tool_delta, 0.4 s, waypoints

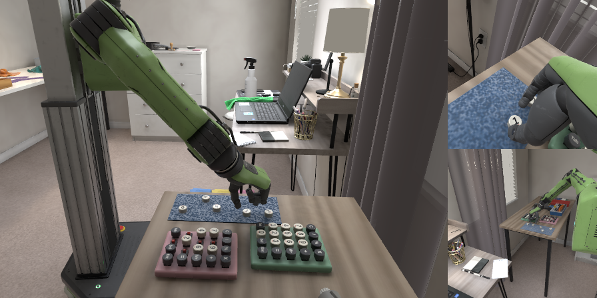R 59 396 649, -5 97 22, 97 0 25, 17, tips 15 25 125, 16 69 125, 6 44 74, -10 40 66. Base. Camera 434, 0 37 93, 100 -1 0

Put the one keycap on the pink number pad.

R496498515499494504499t500500500i500500500m500500500r500500500 B500500500
